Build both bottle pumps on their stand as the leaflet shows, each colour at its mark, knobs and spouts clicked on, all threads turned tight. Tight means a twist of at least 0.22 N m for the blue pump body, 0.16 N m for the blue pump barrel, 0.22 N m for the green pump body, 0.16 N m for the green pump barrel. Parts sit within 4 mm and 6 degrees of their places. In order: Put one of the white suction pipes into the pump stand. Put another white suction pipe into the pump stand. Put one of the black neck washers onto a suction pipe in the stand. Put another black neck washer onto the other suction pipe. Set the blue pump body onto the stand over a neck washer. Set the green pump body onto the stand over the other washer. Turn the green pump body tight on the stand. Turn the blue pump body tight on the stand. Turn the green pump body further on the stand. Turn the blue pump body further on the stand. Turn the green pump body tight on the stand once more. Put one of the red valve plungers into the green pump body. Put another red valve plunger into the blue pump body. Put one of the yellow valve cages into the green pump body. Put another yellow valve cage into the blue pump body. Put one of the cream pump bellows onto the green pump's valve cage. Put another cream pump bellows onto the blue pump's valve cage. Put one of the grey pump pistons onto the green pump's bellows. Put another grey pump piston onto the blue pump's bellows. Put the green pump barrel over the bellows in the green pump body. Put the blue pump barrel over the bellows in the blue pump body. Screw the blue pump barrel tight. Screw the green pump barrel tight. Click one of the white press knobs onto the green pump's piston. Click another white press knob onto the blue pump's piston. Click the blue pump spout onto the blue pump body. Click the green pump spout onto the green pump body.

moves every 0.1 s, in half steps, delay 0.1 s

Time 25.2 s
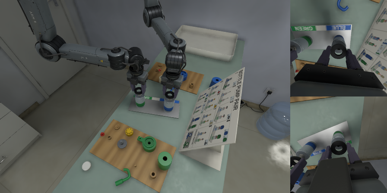C549 R487649387500600500407500538050e398582392 L529649379500600500591500460049e509581463

R502524500 L502526502
R500522500 L500522500
R500518500 L500516500
R500512500 L500512500
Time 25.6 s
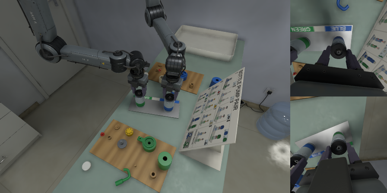C549 R487654387500600500407500538050e399582390 L529654379500600500591500460049e511581463

R500508500 L500508500
R502504500 L500504500
hold
R500500500
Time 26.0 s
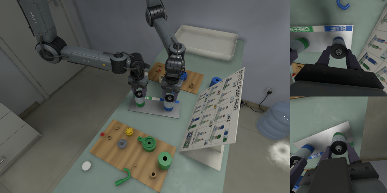C549 R488656387500600500407500538050e400582389 L529656379500600500591500460049e512581463

hold
R500500500500500500512 L500500500500500500514
hold
hold
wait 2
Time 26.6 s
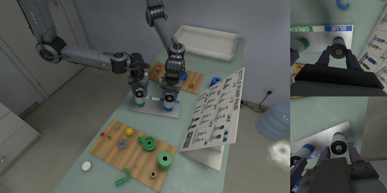C549 R488656387500600500407500538062e400582389 L529656379500600500591500460053e512581463

hold
hold
hold
R498476500 L500476500
R501454496500502500505 L503454507500500500505
